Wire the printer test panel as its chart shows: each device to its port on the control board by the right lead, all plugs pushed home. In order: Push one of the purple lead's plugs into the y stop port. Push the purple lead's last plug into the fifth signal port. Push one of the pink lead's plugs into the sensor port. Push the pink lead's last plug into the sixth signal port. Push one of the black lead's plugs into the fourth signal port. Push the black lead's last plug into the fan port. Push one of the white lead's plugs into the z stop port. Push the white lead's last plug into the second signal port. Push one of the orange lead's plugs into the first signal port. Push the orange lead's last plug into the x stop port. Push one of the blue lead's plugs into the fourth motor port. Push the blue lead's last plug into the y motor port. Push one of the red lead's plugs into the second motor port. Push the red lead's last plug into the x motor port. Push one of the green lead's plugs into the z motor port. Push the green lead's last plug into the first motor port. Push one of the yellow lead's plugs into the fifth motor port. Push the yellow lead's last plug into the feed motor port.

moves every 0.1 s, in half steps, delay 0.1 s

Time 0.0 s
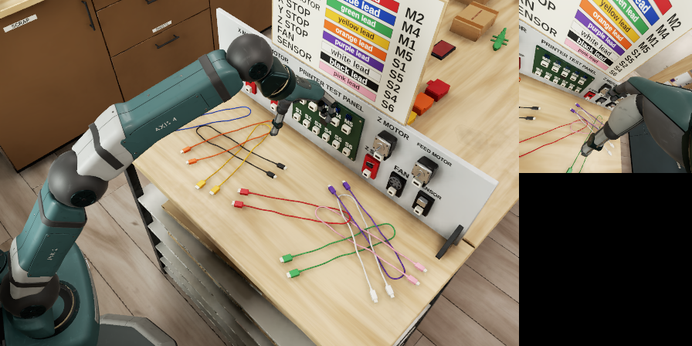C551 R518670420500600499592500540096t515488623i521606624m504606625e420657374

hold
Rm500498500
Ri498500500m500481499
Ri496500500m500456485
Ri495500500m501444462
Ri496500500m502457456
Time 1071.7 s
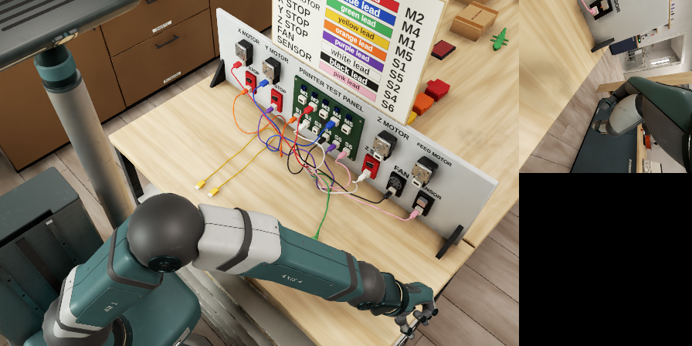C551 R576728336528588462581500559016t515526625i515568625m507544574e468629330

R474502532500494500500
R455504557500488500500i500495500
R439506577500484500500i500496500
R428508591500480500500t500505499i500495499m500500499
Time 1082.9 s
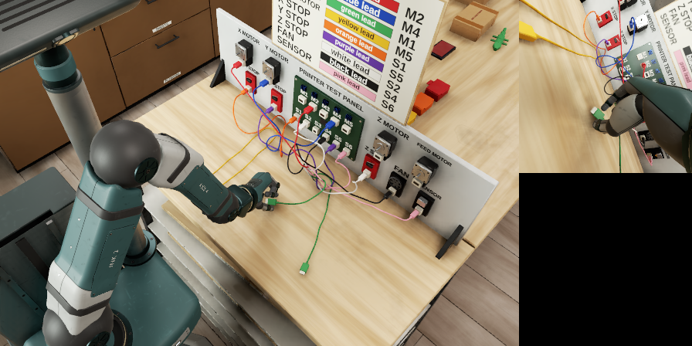C551 R505746425543590509533476591012t515528624i515567625m507543574e449627361

R509482496488500509500
R508488498491500504500
hold
R500498500500500500500
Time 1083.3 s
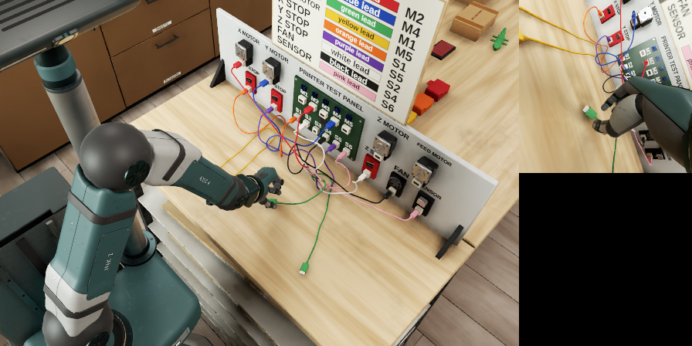C551 R507743424538593501534485593014t515527624i515567625m507543574e447624358

hold
R500500500
hold
R500500500498500502500t500505500i500495500
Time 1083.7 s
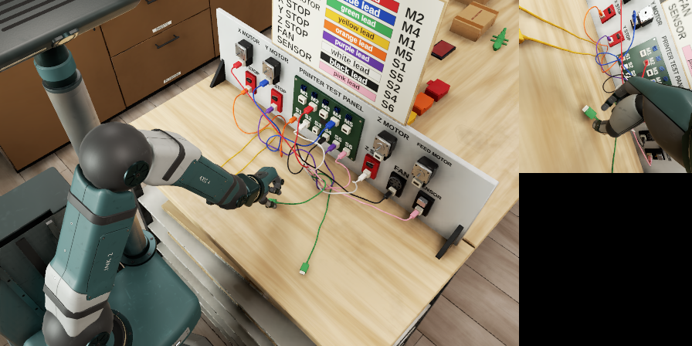C551 R507743424538593501534486593014t515527624i515567625m507543574e447624358

R498496498495502507500t500509500
R493492497490504512500t500504500i500495500
R491492496487504517500t500503500i500495500
R491492496488504519500t500503500i500495500
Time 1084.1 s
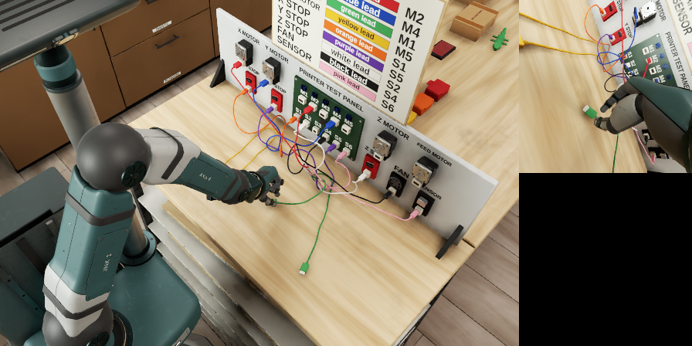C551 R506742424533594497535491593005t515533624i515562625m507543574e447624357

R492498500490504512500t501502499i501497499
R494504501497502507500t500503500i500498500
R496504501498500502500i500496499
R498502500t500505499i501493498m500500497
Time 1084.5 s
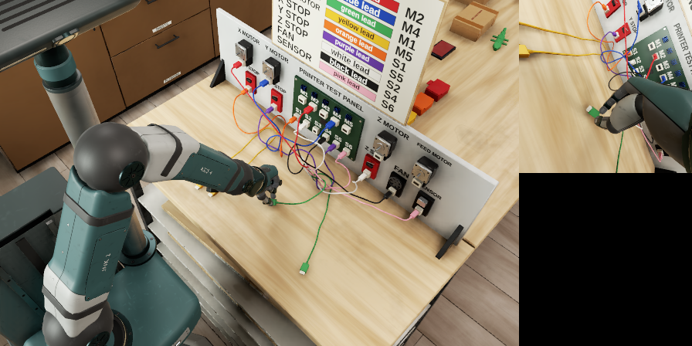C551 R504742423524597490538500592000t515535624i516558625m507543574e446623357

Rt500499500i500499500m499500500
Rt500503499i500497499m500500499
Rt500499500i500503501m500500501
Rt500504499i500498499m500500499
Rt501507498i501495498m500500497
Rt501508498i501493498
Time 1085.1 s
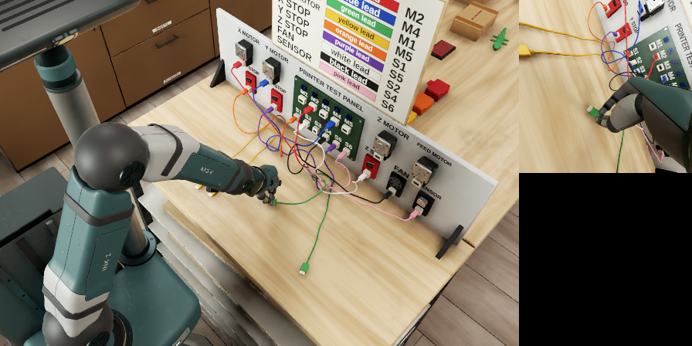C551 R504742423524597490538500593000t515539623i517554624m506543573e446624357

Ri501495498m500500497
Rt499496502i499506502m500500502
hold
R500504500
R500508500m500500502
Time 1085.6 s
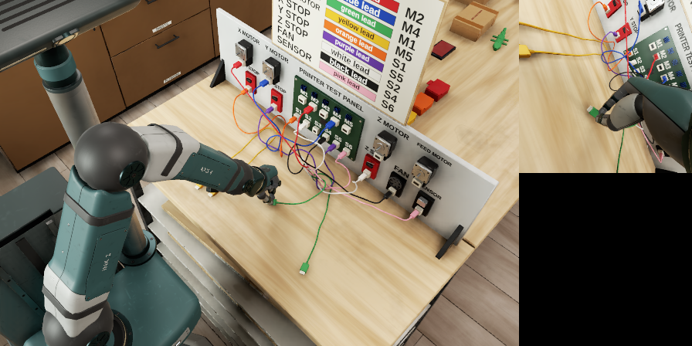C551 R504742423524597490538500593000t515538624i516556625m506543572e446624357

R500510500t500499500
R500510500
R500508502
R501506506i500499500
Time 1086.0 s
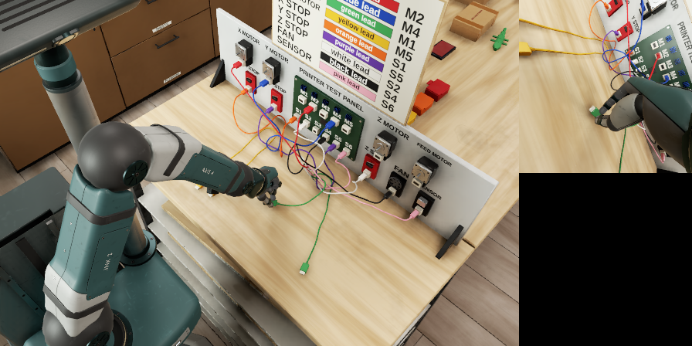C551 R504744423524597490538500593000t515536624i516558626m506543574e447624358

R504506507
R504506507
R504506507
R502506508
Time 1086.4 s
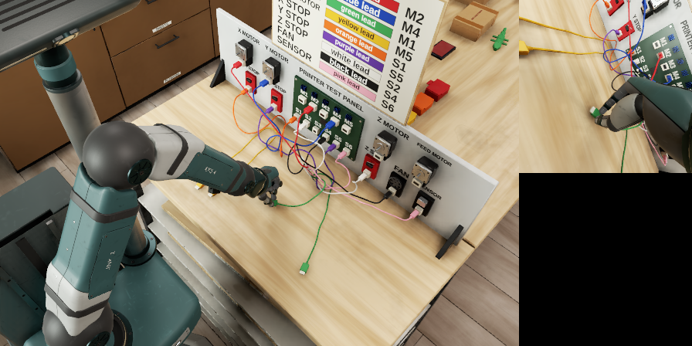C551 R505745425524597490538500593000t515536624i516557626m506543574e448625359

R501506506
R501504504
R500504502i500501500
hold
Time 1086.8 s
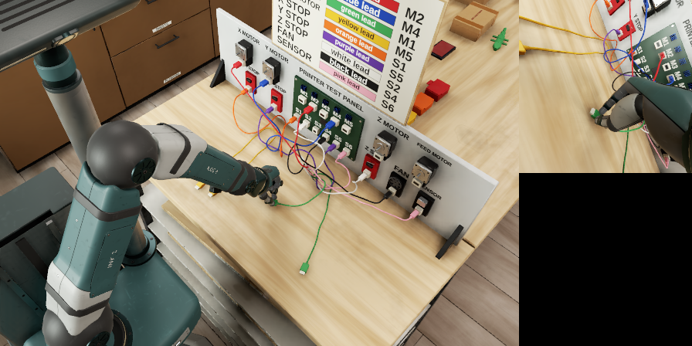C551 R505746426524597490537500593000t515536624i516556625m506543574e449626361

Ri500502500
hold
Rt501501500i500503501
hold
Rt501497500i499506501
R500504500t501496500i499506500
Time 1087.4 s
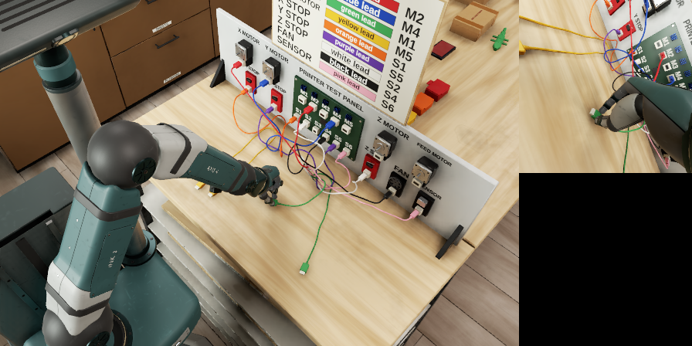C551 R505746426524597490537500593000t515536625i516558626m506543574e449626361

R500506498500498498500t501495500
R500506498i500501500
R502506498500498498500i500499500
R502506498t500501500i500498500
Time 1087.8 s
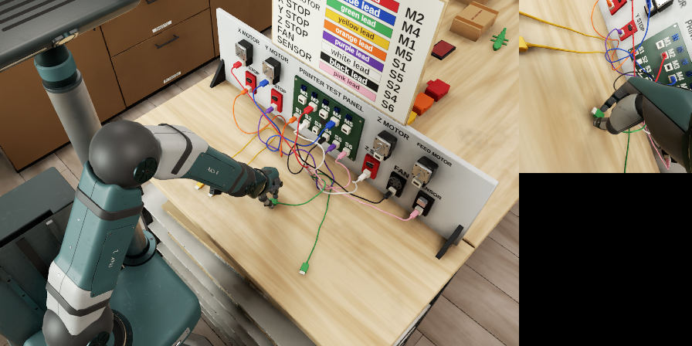C551 R505747426525596490537500593008t516531625i515563626m506543574e449627361

R502506500
R502508498
hold
R502508498t500506500i501494500
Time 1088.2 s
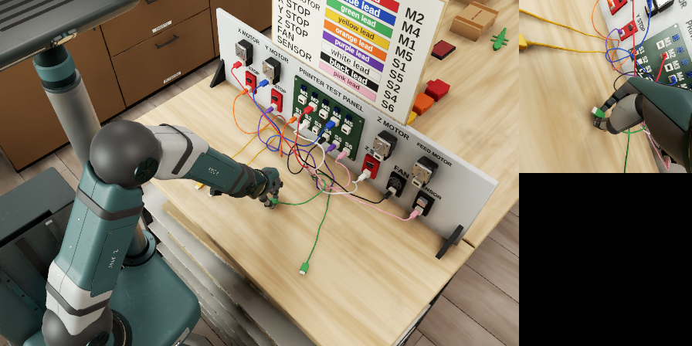C551 R506748426525596490536500593007t515531625i515562626m506543574e450627361

hold
Rt500504500
Rt500505498i500495498
Rt501509497i501491497m500500497
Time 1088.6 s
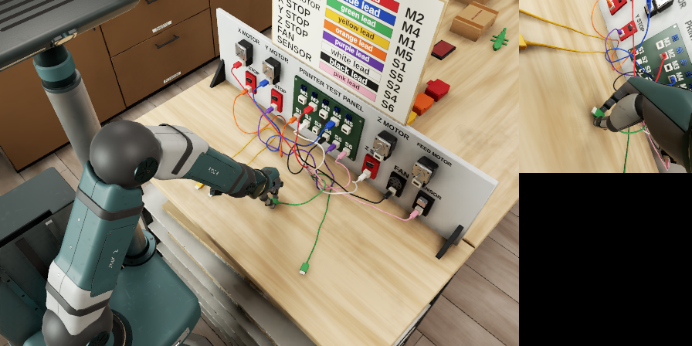C551 R506748426526596491536499593005t515532625i516560627m506543574e450627361

Rt501512495i502488495
Rm500500497
Rt501512497i502487496m500500497
R501506496m500500497
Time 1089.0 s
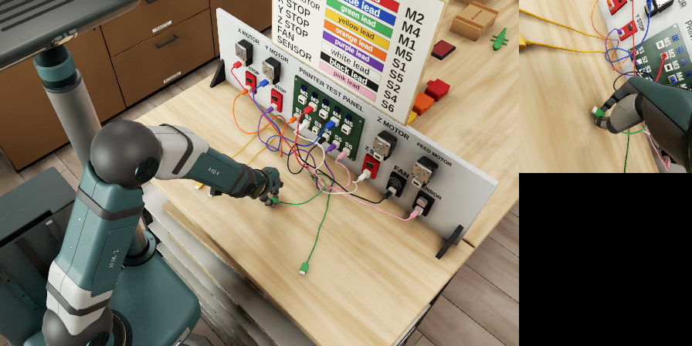C551 R506748426526596491536499593003t515534624i516560626m506544571e450627362

hold
Rm500500497
hold
hold
R503508497502510508500t501510497i502489496m500500497
